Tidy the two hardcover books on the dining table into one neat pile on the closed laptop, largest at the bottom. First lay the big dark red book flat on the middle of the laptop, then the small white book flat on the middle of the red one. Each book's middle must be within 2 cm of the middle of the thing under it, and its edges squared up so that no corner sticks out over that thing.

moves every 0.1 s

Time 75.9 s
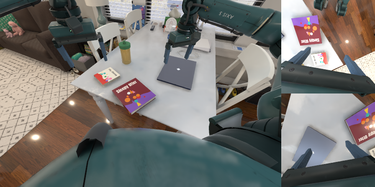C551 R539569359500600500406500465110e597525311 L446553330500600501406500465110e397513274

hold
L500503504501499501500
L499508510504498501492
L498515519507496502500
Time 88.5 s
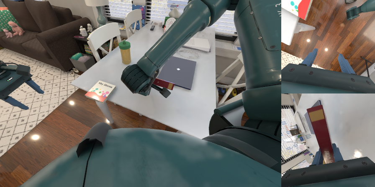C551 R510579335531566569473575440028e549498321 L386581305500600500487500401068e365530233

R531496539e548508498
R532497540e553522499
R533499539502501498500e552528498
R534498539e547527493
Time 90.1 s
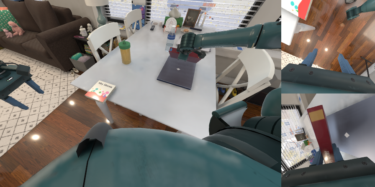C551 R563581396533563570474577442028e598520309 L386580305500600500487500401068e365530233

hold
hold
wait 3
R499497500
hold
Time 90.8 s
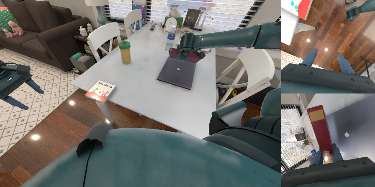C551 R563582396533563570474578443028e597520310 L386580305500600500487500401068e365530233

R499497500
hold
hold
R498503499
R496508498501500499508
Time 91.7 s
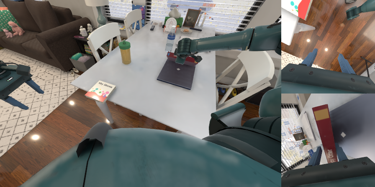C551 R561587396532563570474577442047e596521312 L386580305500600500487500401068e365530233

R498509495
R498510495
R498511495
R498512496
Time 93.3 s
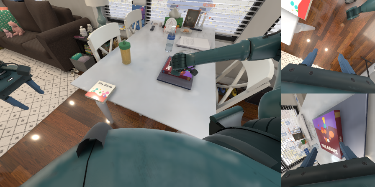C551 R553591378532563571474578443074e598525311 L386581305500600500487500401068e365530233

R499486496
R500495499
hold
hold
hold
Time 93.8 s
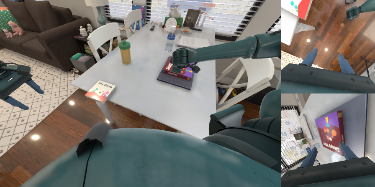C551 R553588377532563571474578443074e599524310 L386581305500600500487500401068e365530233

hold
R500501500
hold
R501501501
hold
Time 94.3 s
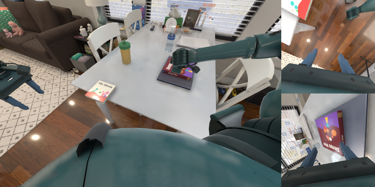C551 R553588377532563571474578443074e599524310 L386581305500600500487500401068e365530233

hold
hold
R491500497 L490500495
R481500493499499501503 L479499490
R467500489499498501500 L474499487
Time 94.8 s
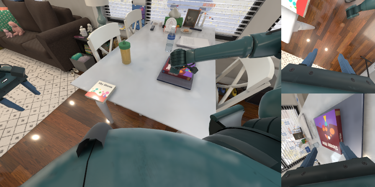C551 R549588376531563571474577442075e596524312 L382581303500600500487500401068e364530230

R457501486499498501504 L477499488
R451502484499498502500 L487500493
R450502484499498502500 L496500498
R450502484499498502500e458496520
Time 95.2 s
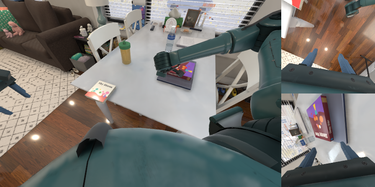C551 R529589369528565571474576441079e582522321 L376580299500600500487500401068e363531225

R450501484499498502504
R450501483499498502500
R450502483499498502500
R450502484499498502500
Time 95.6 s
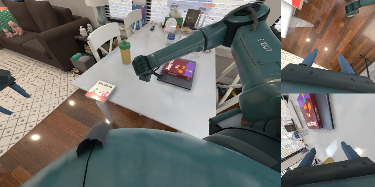C551 R506589361524567571473575439083e562522328 L376580299500600500487500401068e363531225

R450502483499497502504
R450501483499497502500
R450501484499498503500
R450501484499498503500
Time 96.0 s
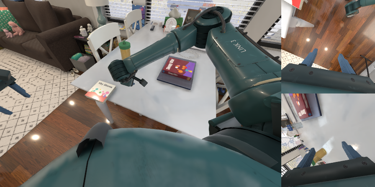C551 R484590354519568570473573437087e542524329 L376580300500600500487500401068e363531225

R450501483499498502504
R450501483499498502500
R450502484499498502500
R450502484499497502500
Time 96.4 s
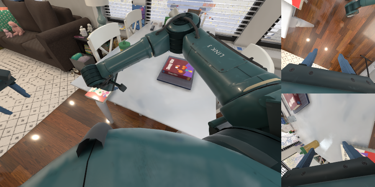C551 R462591346516570570472571435091e522527325 L376580300500600500487500401068e363531225

R450501484499497503504e461511485
R450501483499498503500
R451503483500498502500
R453507484501498502500
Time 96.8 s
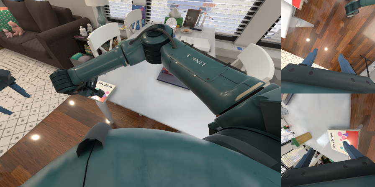C551 R440591339511571569472569434095e504531317 L376580299500600500487500401068e363531225

R459513486502498501500
R472523491504498499500
R485531496506498498503
R495527499505499499500e490525489
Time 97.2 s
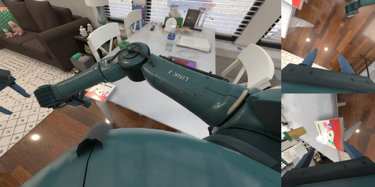C551 R427601334511567573474573437097e491539306 L376580300500600500487500401068e363531225

R499517500503500499500e498523495
R501508501502500499500e500513498
R501503500
hold
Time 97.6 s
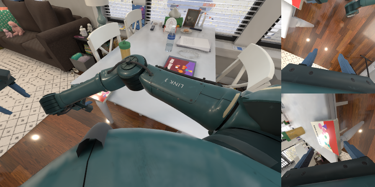C551 R427605334511564576475576439098e491545304 L376580300500600500487500401068e363531225

hold
hold
hold
R501504505
R503509510
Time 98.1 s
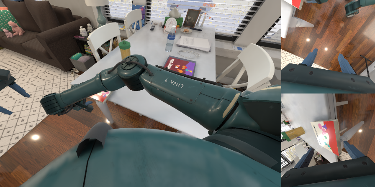C551 R427606335511564576475576439098e491545305 L376580300500600500487500401068e363531225

R506515515
R508519519
R508519520
R506516516500500500495
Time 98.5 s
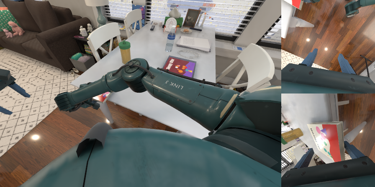C551 R430613342511564576475576439098e493549306 L376580299500600500487500401068e363531225

R503507507
R500499500500499500485
R498493497
R498490496500500500483
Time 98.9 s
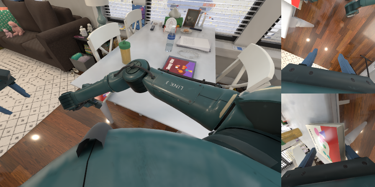C551 R430614344511564576476576439081e494549306 L376580300500600500487500401068e363531225

R499486497
R499484498500500501482
R500482501
R501481503500500500483
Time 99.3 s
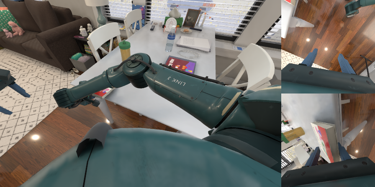C551 R430607343510564576475575439054e494545308 L376580300500600500487500401068e363531225

R503479506
R504478508500500500483
R504482509
R503487507
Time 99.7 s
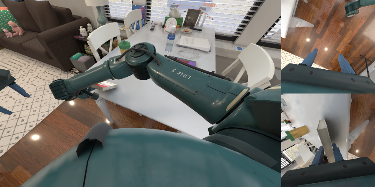C551 R431599346510564576475576439028e497539311 L376580300500600500487500401068e363531225

R501493504
R500498501e502502501
hold
R500500500500500500472
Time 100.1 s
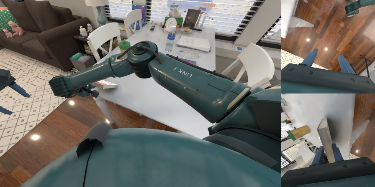C551 R432597347510565576475575439028e498539312 L376580300500600500487500401068e363531225

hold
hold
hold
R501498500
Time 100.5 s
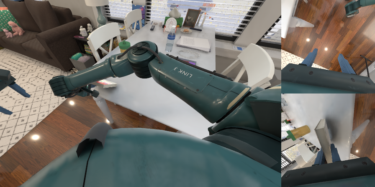C551 R432597347510565576475575439019e498539312 L376580299500600500487500401068e363531225

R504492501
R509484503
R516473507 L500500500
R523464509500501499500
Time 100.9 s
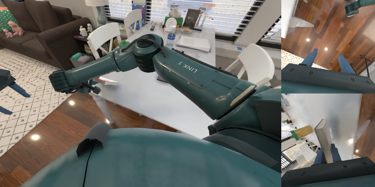C551 R436590349510565576475575439023e502534315 L376580300500600500487500401068e363531225

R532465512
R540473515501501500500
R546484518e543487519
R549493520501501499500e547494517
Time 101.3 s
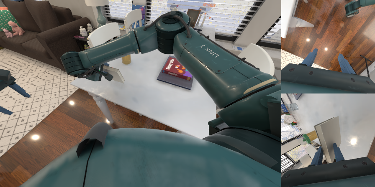C551 R452579355511564576474576440032e519524324 L376580300500600500487500401068e363531225

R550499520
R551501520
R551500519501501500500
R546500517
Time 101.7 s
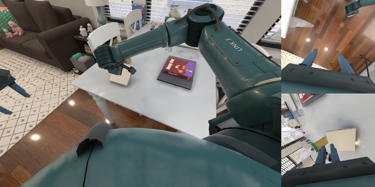C551 R474578364512563576474576441011e540522329 L376580300500600500487500401068e363531225

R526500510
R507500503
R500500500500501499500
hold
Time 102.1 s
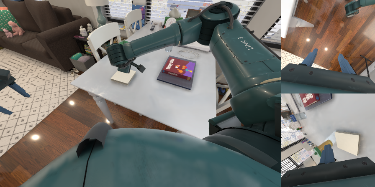C551 R481578367512563576474576441000e547521329 L376580300500600500487500401068e363531225

hold
R499502501498503501510
R498504503496507503500
R497507505494513505500
